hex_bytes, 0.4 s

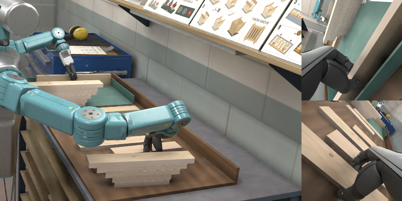R 70 666 1442, 0 100 0, -42 0 91, 64, tips 15 7 125, 21 86 125, 4 86 125. L -332 634 2238, 34 93 15, -41 0 91, 12, tips 16 -30 124, 21 -57 125, 4 -58 125. Base. Camera 696, 3 31 95, 100 -10 0

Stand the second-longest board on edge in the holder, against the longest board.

7F87FB80C8008008009398028328007F97DD8008017BD8017F67ED7C35628097FFCFD8098698138037AA8117FF7B0812800800800
